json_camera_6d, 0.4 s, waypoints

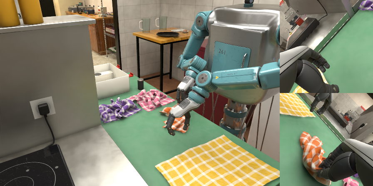R 221 51 1117, -7 93 35, -75 18 -64, 0, tips 15 36 126, 21 49 125, 5 48 126. L 156 147 867, 3 90 44, 92 -19 34, 45, tips 15 -16 124, 21 -77 125, 4 -77 125. Base. Camera 601, -3 -90 -44
{"right": {"position": [0.221, 0.051, 1.117], "rotation": [0.658, 0.310, -0.686, -0.749, 0.182, -0.637], "gripper": 0.000, "thumb": [0.015, 0.036, 0.126], "index": [0.021, 0.049, 0.125], "middle": [0.005, 0.048, 0.126]}, "left": {"position": [0.156, 0.147, 0.867], "rotation": [-0.389, -0.393, 0.833, 0.921, -0.192, 0.340], "gripper": 0.045, "thumb": [0.015, -0.016, 0.124], "index": [0.021, -0.077, 0.125], "middle": [0.004, -0.077, 0.125]}, "base": [0.000, 0.000, 0.000]}

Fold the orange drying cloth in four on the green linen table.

{"right": {"position": [0.221, 0.051, 1.117], "rotation": [0.659, 0.309, -0.686, -0.749, 0.184, -0.637], "gripper": 0.000, "thumb": [0.017, 0.058, 0.118], "index": [0.020, 0.040, 0.120], "middle": [0.005, 0.041, 0.122]}, "left": {"position": [0.155, 0.144, 0.874], "rotation": [-0.336, -0.396, 0.855, 0.941, -0.173, 0.290], "gripper": 0.037, "thumb": [0.015, -0.021, 0.124], "index": [0.021, -0.073, 0.125], "middle": [0.004, -0.073, 0.125]}, "base": [0.000, 0.000, 0.000]}
